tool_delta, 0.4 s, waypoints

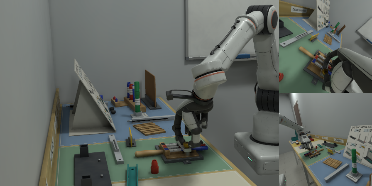R 146 440 1180, 0 100 -1, -18 1 98, 4, tips 15 47 154, 34 83 157, 9 63 98, -14 59 88, -30 57 80. Base. Camera 483, -1 21 98, 100 3 0

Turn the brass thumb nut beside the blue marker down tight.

R500500501500500500496t512504497i493495497m500500500r500500500l500500500 B500500500
